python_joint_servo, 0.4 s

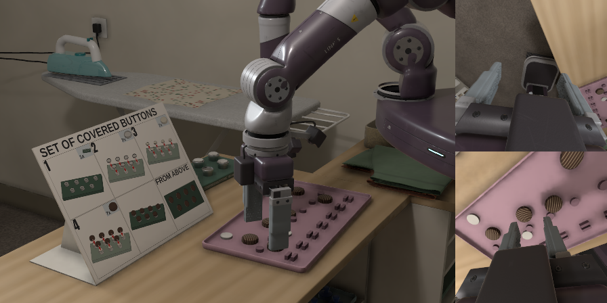R joints 30 35 36 111 7 -2 35, 302 -330 872, -1 0 -100, -95 -32 1, 41. L joints 0 33 27 69 0 52 0, 535 191 1039, 0 0 -100, 0 -100 0, 94. Torso joints 797. Base. Camera 910 1104 1503, -31 -89 -33, -95 33 0
right.servo_j([0.527, 0.620, 0.621, 1.935, 0.114, -0.032, 0.606])
right.gripper.move(0.041)
left.servo_j([0.005, 0.569, 0.471, 1.201, -0.001, 0.902, -0.005])
left.gripper.move(0.094)
torso.move(0.797)
base.move(0.000, 0.000, 0.000)

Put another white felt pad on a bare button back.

right.servo_j([0.284, 0.667, 0.703, 1.935, 0.007, -0.155, 1.028])
left.servo_j([0.005, 0.554, 0.505, 1.177, 0.000, 0.907, -0.005])
